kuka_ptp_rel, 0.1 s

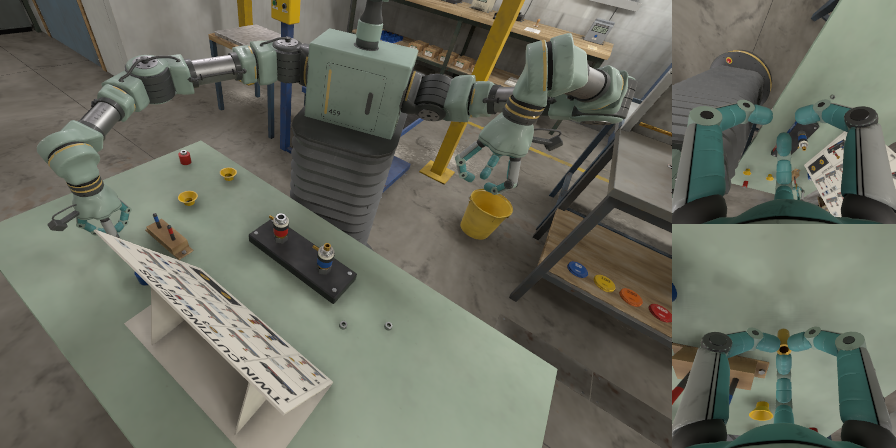R joints 85 48 -97 58 -116 95 -75, 584 -450 34, 0 0 -100, -56 -83 0, 11, tips 0 -14 132, 12 6 132, -11 6 132. L joints 141 67 -112 119 -107 130 45, 345 348 315, 0 -1 -100, 76 65 -1, 29, tips 0 22 133, 19 -11 132, -20 -11 132. Torso joints 346. Base. Camera 955 161 685, -70 -11 -71, -29 95 13

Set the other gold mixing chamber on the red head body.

R: PTP_REL {A1 2.03, A2 2.63, A3 -0.31, A4 6.15, A5 -0.96, A6 1.80, A7 2.70}
R: GRIP(0.0)
L: GRIP(28.7)
